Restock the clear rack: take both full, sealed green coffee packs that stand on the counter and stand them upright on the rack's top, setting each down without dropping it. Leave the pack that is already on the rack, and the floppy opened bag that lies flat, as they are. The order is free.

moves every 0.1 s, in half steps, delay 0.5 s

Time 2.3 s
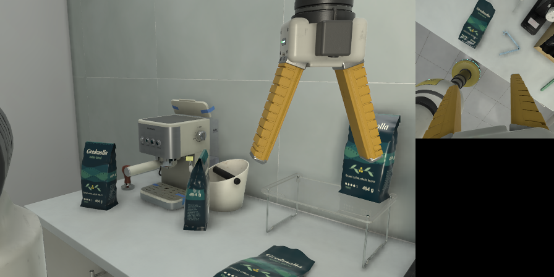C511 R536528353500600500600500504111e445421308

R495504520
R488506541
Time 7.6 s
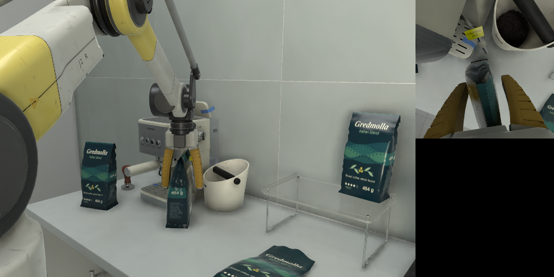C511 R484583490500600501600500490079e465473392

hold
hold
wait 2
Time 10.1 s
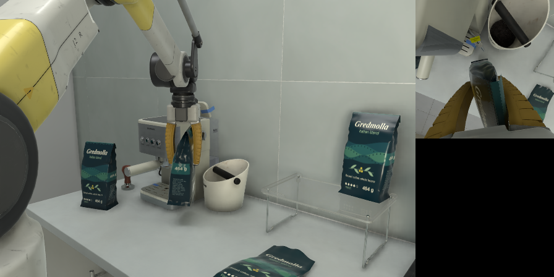C511 R485564487500600501600500490048e465463385

R506478490498500500500
R517456479498498500500
R536440464498494500500
R552436455500488500500
R570438451500480500500
R581442450500474500500
R588446452500470500500
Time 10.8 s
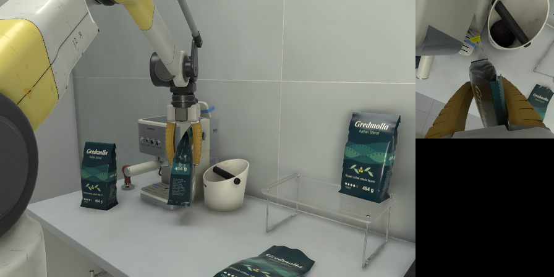C511 R486563487500600500600500490048e465462385

R590452456498470500500
R594456461498470498500
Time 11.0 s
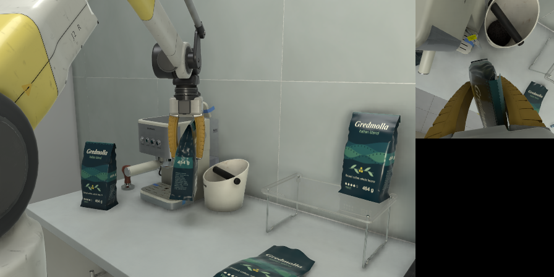C511 R489558483500600500600500492048e466458382

R598460463500468498500
R598464465500468498500
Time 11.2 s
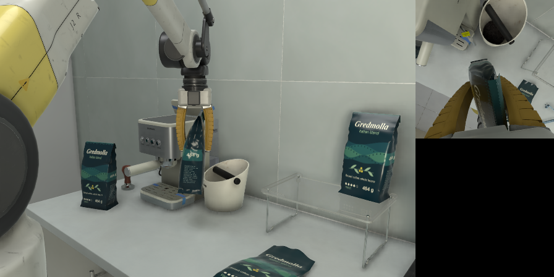C511 R496551478500600500600500499048e468454377

R602466467500468498500
R602472469500470498500
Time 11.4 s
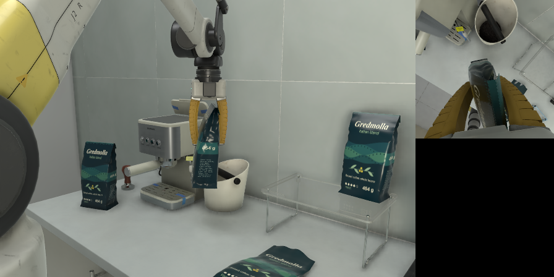C511 R505546473499600500600501509048e471450373

R606476469500468500500
R606484469500468500500
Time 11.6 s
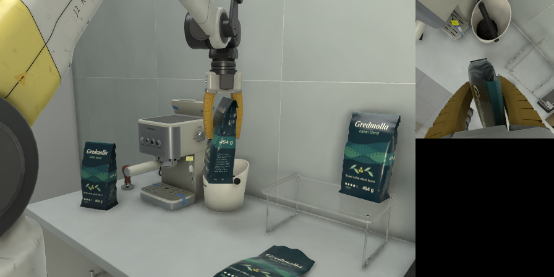C511 R514542469499600499598501520048e474449370

R606490469500468498500
R604500469500470498500
